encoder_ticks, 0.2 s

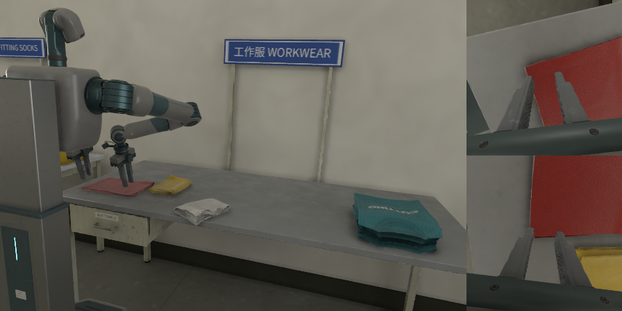R joints 81 17 -119 137 -132 84 43, 383 -59 875, 25 0 -97, 96 -9 25, 34. L joints 79 43 -119 143 41 -80 14, 391 197 879, 24 0 -97, 97 -9 24, 34. Torso joints 796. Base. Camera -934 -965 1375, 94 26 -22, 28 -96 5
2964,2245,690,3602,542,3006,2535,34,2944,2542,692,3679,2513,1135,2209,34,796,0,0,2048

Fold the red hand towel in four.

2967,2266,736,3599,610,3001,2582,34,3023,2526,699,3636,2650,1191,2064,37,796,0,0,2048
